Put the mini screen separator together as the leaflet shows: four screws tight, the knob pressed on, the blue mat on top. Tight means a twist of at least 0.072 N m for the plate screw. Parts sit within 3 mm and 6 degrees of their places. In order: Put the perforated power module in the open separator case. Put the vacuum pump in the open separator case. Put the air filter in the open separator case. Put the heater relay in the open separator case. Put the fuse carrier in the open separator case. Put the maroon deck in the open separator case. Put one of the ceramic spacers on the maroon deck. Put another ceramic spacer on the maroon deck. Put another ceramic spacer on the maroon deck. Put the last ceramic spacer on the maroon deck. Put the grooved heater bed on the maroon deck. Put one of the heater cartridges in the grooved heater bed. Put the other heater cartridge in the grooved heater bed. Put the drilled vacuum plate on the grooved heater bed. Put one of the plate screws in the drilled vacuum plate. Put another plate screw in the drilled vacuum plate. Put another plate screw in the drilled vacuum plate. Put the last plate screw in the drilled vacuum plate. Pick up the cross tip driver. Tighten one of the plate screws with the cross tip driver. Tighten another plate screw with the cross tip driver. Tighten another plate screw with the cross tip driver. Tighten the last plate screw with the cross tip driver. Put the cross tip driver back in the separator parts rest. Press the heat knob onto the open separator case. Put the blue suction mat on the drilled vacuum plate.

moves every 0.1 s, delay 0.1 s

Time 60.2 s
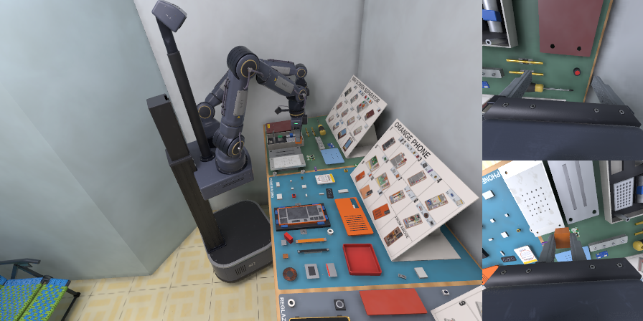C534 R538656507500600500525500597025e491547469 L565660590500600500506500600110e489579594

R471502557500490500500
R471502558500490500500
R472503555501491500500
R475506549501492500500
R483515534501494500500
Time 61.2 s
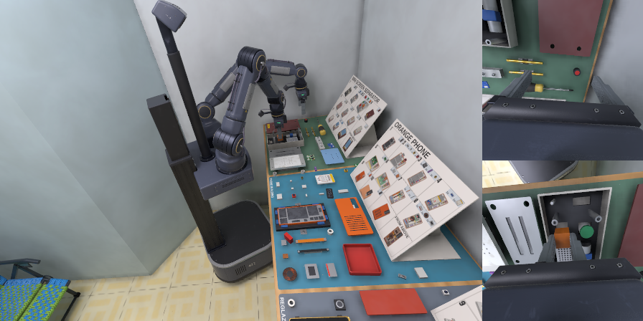C534 R523676541500600499505501600025e500555499 L565660590500600500506500600110e489579594

R499510499
R499503499
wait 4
R500499499
hold
hold
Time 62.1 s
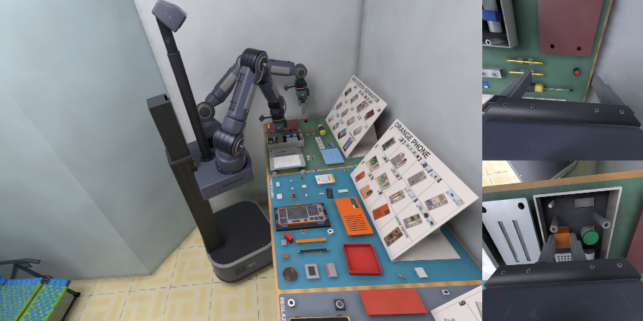C534 R523679541500600500506500600025e501556501 L565660590500600500506500600110e489579594

hold
R499500499
R499501499
R499502499
R499503500
R499503500501500500500
R500503500
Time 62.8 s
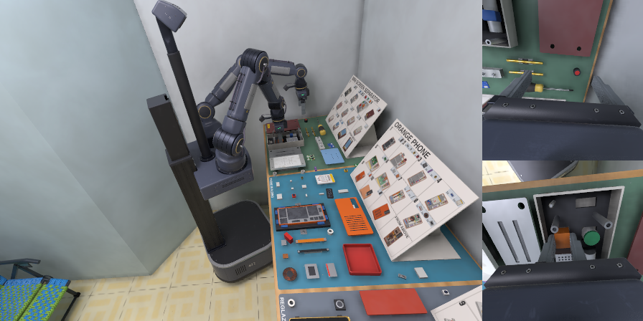C534 R523680541500600499506501600025e502557502 L565660590500600500506500600110e489579594

R499504500
R499504500
R499503499
hold
R499499499
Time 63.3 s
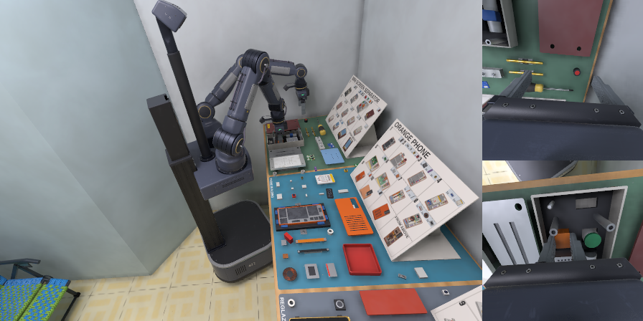C534 R523681541500600500506500600025e503557502 L565660590500600500506500600110e489579594

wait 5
R500500500500500500510
R500500500500500500505
hold
hold
hold
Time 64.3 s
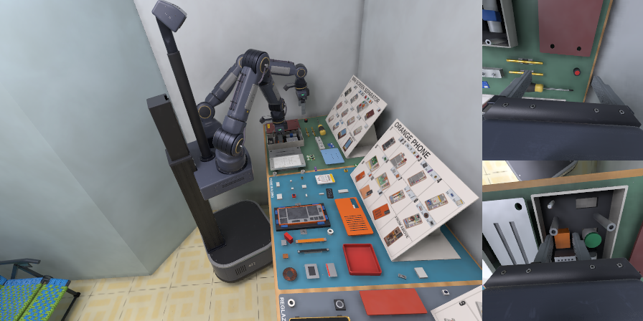C534 R523682541500600500506500600030e503557502 L565660590500600500506500600110e489579594

hold
R499496499
R499490499
R499481499
R500471496
R502469489500499500500
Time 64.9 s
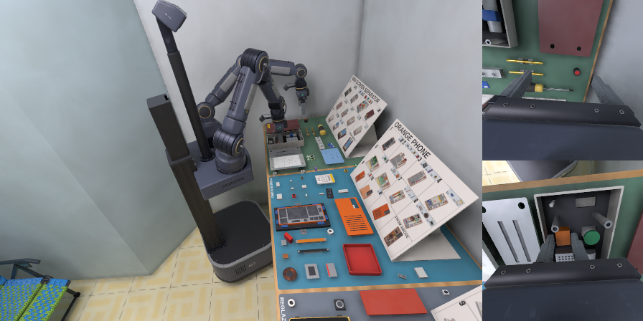C534 R523676541500600500506500600030e500554497 L565660590500600500506500600110e489579594

R506476475500497500500
R510488461499496500500
R514495447499494500500
R515497440500493500500
R516498436500493500500
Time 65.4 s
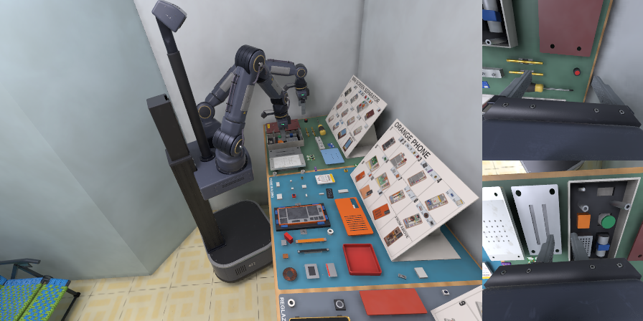C534 R528668522500600500498500600030e497549479 L565660590500600500506500600110e489579594

R516498436500493500500
R516498437499493500500
R517498437499493500500
R516498438499493500500
R517498437500493500500
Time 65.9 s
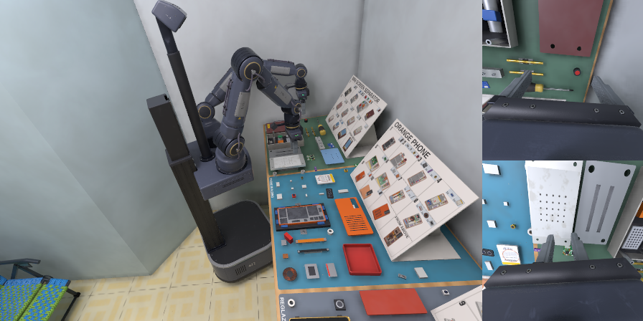C534 R536667490500600500486500599030e493549461 L565660590500600500506500600110e489579594

R517498436500493499500
R516498436499493499500
R513498436499493500500
R511498435499492500500
R508498436500492500500
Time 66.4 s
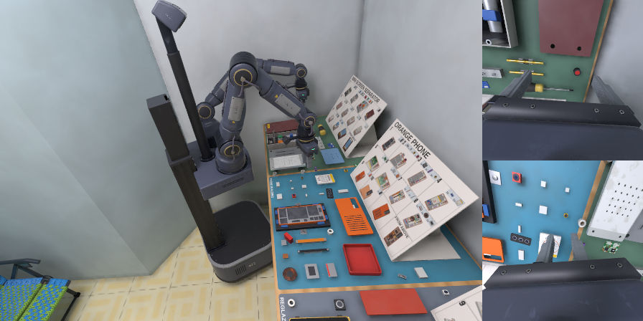C534 R543666457500600501474499597030e490550452 L565660590500600500506500600110e489579594

R504498435500492500500
R498499436499493500500
R492499436499493499500
R484500437499493499500
R475500440499493499500
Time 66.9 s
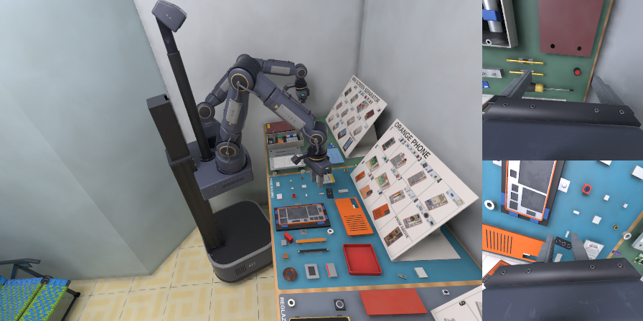C534 R543666423500600501461499592030e491553445 L565660590500600500506500600110e489579594

R466501446500493500500
R458501451500494500500
R453502455499494500500
R450503458499495500500
R451503462500495500500
